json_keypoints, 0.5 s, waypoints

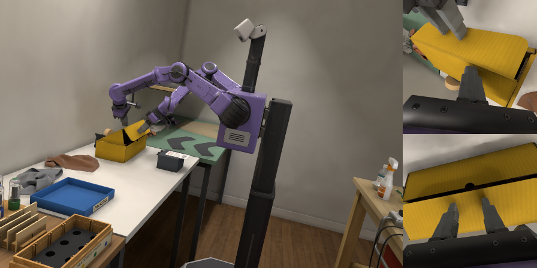R 575 -95 147, 62 2 -79, -3 100 0, 43. L 632 0 188, 1 -59 -81, -2 81 -59, 0. Base. Camera -62 1491 554, 19 -96 -22, -96 -22 17
{"right": {"points": [500.6, -96.9, 241.8, 575.6, -126.0, 147.3, 573.7, -63.0, 147.5]}, "left": {"points": [630.7, 71.1, 284.5, 632.1, 8.5, 181.6, 632.4, -7.6, 193.4]}, "base": [0.0, 0.0, 0.000]}

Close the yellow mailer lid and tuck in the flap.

{"right": {"points": [503.9, -96.4, 235.8, 578.6, -126.2, 141.3, 577.0, -63.1, 141.3]}, "left": {"points": [628.8, 71.1, 280.9, 629.8, 9.7, 177.1, 630.2, -8.8, 190.6]}}
